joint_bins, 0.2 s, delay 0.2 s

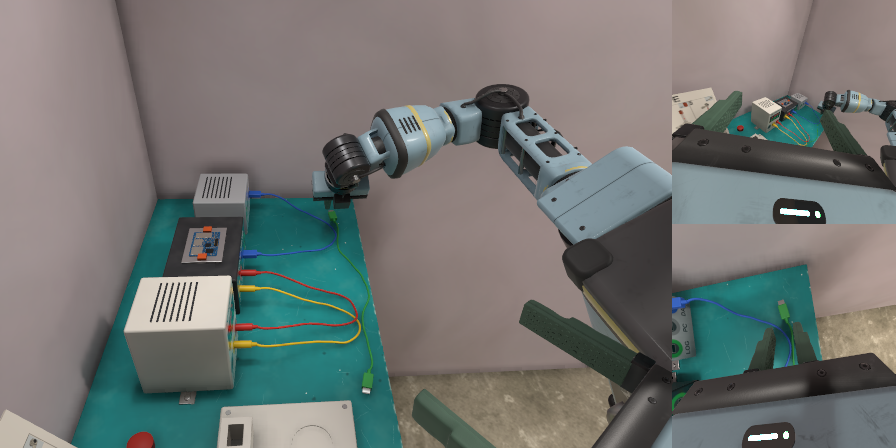R joints 83 98 -61 107 -119 90 108, 359 -672 857, -7 -54 -84, -100 8 2, 26. L joints 120 43 -51 136 61 -48 -132, 418 10 1207, 48 -87 -7, -88 -48 -1, 110. Torso joints 333. Base. Camera 573 180 1469, -20 -77 -61, -98 21 5

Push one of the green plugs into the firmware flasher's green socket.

122 135 119 128 125 104 118 60 128 128 128 128 128 128 128 255 128 128 128 128
